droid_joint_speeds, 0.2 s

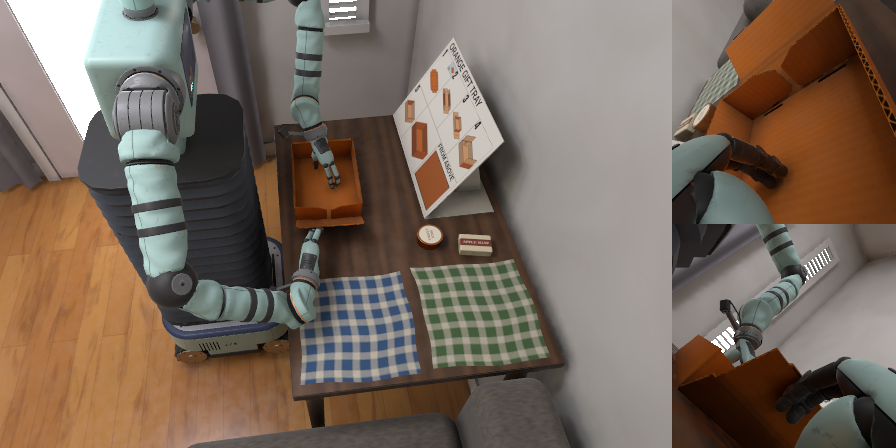R joints 0 53 -33 78 -39 75 28, 321 -267 39, 28 72 -63, 23 59 78, 50, tips 12 8 104, 17 71 106, 4 70 105. L joints 92 18 -133 98 -3 -31 131, 372 -14 14, 1 -1 -100, -47 88 -1, 76, tips 12 5 105, 18 -83 106, 3 -83 105. Torso joints 297. Base. Camera 290 -987 1063, 7 60 -79, 99 -13 -1

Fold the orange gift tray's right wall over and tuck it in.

[0.07, -0.05, -0.03, -0.04, -0.02, 0.11, -0.04, 0.38, 0.000, 0.000, 0.000, 0.000, 0.000, 0.000, 0.000, 0.000, 0.000, 0.00, 0.00, 0.00, -0.02, -0.01, 0.01, 0.00, 0.05, 0.000, 0.000, 0.000, 0.000, 0.000, 0.000, 0.000, 0.000, 0.000, 0.000, 0.000, 0.000, 0.00]
